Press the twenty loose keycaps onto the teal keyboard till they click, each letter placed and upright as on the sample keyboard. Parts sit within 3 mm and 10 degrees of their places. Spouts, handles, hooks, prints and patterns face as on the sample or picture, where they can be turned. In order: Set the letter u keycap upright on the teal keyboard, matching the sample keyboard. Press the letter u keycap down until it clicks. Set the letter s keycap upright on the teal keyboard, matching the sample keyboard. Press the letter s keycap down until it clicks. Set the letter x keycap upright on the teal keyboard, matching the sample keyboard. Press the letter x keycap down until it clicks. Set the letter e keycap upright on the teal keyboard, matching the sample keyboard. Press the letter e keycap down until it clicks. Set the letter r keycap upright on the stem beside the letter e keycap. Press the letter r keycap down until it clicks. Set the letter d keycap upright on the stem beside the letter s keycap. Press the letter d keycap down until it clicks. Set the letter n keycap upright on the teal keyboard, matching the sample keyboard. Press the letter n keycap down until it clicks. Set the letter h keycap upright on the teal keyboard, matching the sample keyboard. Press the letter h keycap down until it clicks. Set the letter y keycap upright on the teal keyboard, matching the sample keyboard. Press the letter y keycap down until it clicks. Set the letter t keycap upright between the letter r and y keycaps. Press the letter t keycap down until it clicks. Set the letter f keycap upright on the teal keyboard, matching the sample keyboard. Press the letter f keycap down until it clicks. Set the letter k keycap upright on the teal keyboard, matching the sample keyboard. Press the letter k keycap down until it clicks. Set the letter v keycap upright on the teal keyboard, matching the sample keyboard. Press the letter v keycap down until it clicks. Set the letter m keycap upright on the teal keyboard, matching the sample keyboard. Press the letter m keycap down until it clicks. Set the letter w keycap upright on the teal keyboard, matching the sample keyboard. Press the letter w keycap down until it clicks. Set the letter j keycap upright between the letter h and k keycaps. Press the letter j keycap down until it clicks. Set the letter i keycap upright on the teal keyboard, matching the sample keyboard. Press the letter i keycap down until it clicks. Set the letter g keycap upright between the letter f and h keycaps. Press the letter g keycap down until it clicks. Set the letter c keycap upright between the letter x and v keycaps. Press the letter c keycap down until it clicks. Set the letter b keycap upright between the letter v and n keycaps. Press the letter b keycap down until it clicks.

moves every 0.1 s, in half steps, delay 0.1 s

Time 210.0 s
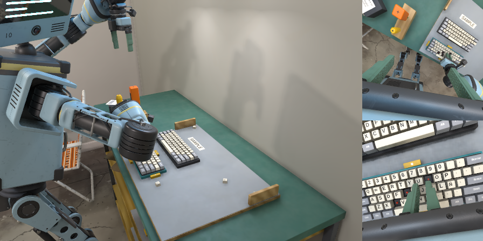C525 R454652493528595512538501407026e464592414 L434553546500600499565499424110e372532576

hold
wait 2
R498496505501498502500
R496492511503498503500
R490494522508498503500
R486498528511496504500
